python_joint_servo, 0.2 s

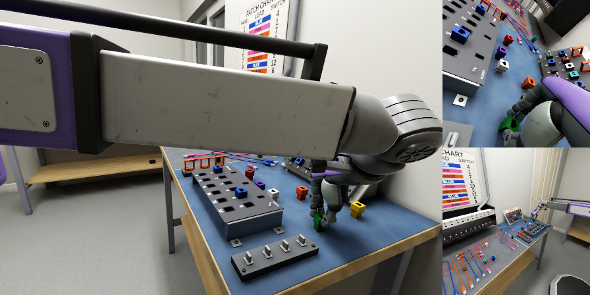R joints 7 84 207 37 -81 -89, 741 27 35, 1 0 -100, 24 97 0, 18, tips 15 29 123, 24 62 123, 7 63 123, -8 32 78, -18 32 71. Torso joints 692. Base. Camera 456 -275 285, 23 93 -29, 97 -24 2
arm.servo_j([0.124, 1.460, 0.207, 0.649, -1.409, -1.551])
arm.gripper.move(0.018)
arm.move_thumb(0.015, 0.029, 0.123)
arm.move_index(0.024, 0.062, 0.123)
arm.move_middle(0.007, 0.063, 0.123)
arm.move_ring(-0.008, 0.032, 0.078)
arm.move_little(-0.018, 0.032, 0.071)
torso.move(0.692)
base.move(0.000, 0.000, 0.000)

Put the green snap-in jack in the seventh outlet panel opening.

arm.servo_j([0.125, 1.463, 0.207, 0.649, -1.412, -1.550])
arm.gripper.move(0.002)
arm.move_thumb(0.016, 0.037, 0.120)
arm.move_index(0.024, 0.058, 0.122)
arm.move_middle(0.006, 0.061, 0.122)
arm.move_ring(-0.008, 0.031, 0.077)
arm.move_little(-0.018, 0.032, 0.070)
